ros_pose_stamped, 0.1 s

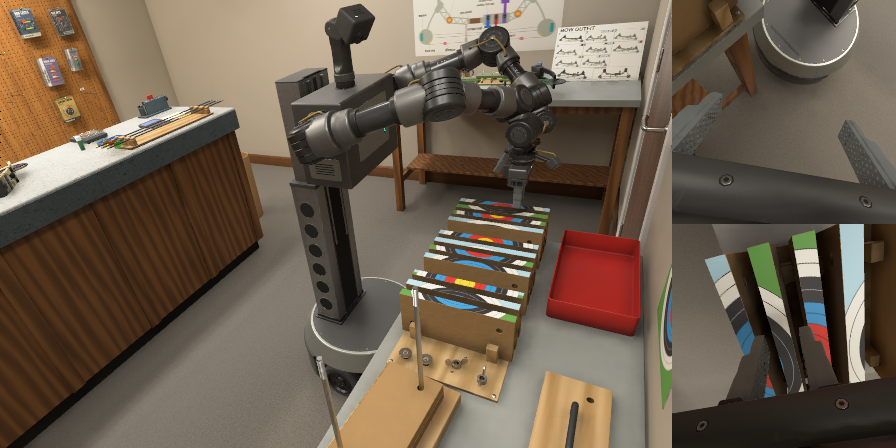R 586 -18 164, 0 0 -100, 0 -100 0, 30. L 500 217 124, -44 -30 -85, -57 82 0, 110. Base. Camera 761 -1162 785, -51 70 -50, 85 51 -14
right_pose: {position: {x: 0.5863, y: -0.0176, z: 0.1638}, orientation: {x: 1.000, y: 0.002, z: -0.002, w: 0.001}}
right_gripper: {position: 0.0296}
left_pose: {position: {x: 0.5001, y: 0.2174, z: 0.1242}, orientation: {x: 0.284, y: -0.918, z: 0.083, w: 0.265}}
left_gripper: {position: 0.1100}
base: {forward: 0.0000, left: 0.0000, turn_left: 0.000}

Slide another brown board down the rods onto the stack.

right_pose: {position: {x: 0.5901, y: -0.0112, z: 0.1476}, orientation: {x: 1.000, y: 0.001, z: 0.002, w: 0.000}}
left_pose: {position: {x: 0.5002, y: 0.2165, z: 0.1246}, orientation: {x: 0.285, y: -0.918, z: 0.082, w: 0.265}}
